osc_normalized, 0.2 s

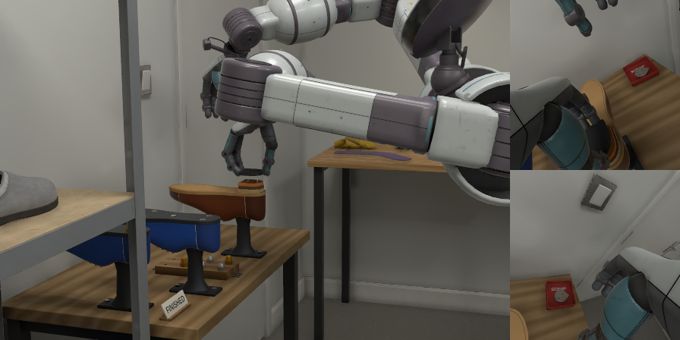R 702 -494 354, 1 0 -100, 52 -86 0, 70, tips 21 12 153, 30 103 154, 6 103 154. L 596 -343 228, 0 0 -100, -97 23 1, 48, tips 21 -23 153, 31 -91 155, 7 -92 154. Base. Camera 410 1650 567, 9 -98 -17, -100 -9 -1

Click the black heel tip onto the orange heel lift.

[0.000, 0.000, 0.000, 0.000, 0.000, 0.000, -0.18, 0.000, 0.000, 0.000, 0.000, 0.000, 0.000, 0.000, 0.000, 0.000, -0.003, -0.004, -0.034, 0.000, 0.000, 0.000, 0.44, 0.000, 0.000, 0.000, 0.000, 0.000, 0.000, 0.000, 0.000, 0.000, 0.000, 0.000, 0.000]
